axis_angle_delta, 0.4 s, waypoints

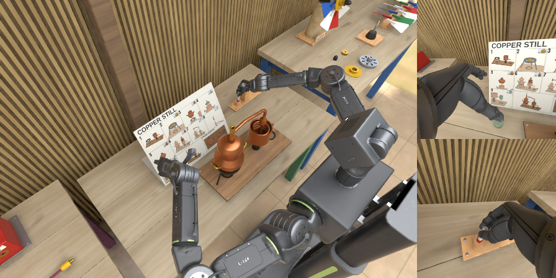R 694 -259 94, 26 31 -91, 77 -64 0, 4, tips 13 30 105, 19 45 105, 5 48 106, -8 34 50, -18 34 45. L 520 302 243, 27 -46 -85, -86 -51 0, 81, tips 12 10 103, 20 -88 105, 5 -89 105, -8 -34 56, -18 -33 50. Base. Camera 69 536 1099, 42 -39 -82, -68 -73 0

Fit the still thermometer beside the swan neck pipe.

right position: -0.1 0.0 3.0; gripper: 0.0; thumb: -0.1 1.0 -0.3; index: -0.1 -0.3 -0.1; middle: -0.1 -0.7 -0.3; ring: 0.0 0.1 -0.2; little: 0.0 0.1 -0.2
left position: 0.0 0.0 0.0; gripper: 8.0; thumb: 0.0 0.1 0.0; index: 0.0 0.0 0.0; middle: 0.0 -0.1 0.0; ring: 0.0 0.0 -0.1; little: 0.0 0.0 0.0
base: 0.0 0.0 0.0
